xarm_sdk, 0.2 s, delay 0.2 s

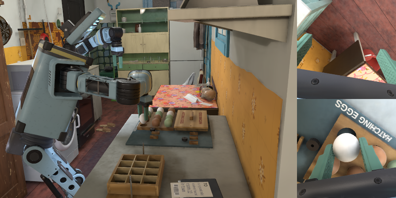R 407 -277 71, 1 -1 -100, -21 98 -1, 42. L 430 168 295, 0 0 -100, 0 100 0, 110. Base. Camera -148 -1580 540, 40 88 -25, 91 -42 -3
right.set_servo_cartesian([406.7, -277.1, 70.9, -179.6, 0.3, -168.0])
right.set_gripper_position(324)
left.set_servo_cartesian([430.2, 168.4, 294.7, -180.0, 0.0, 180.0])
left.set_gripper_position(850)
base.move(0.0, 0.0, 0.0)

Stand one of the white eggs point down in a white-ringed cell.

right.set_servo_cartesian([402.6, -298.0, 126.6, -179.6, 0.2, -168.0])
right.set_gripper_position(294)
left.set_servo_cartesian([430.0, 168.2, 295.2, -180.0, 0.0, 180.0])
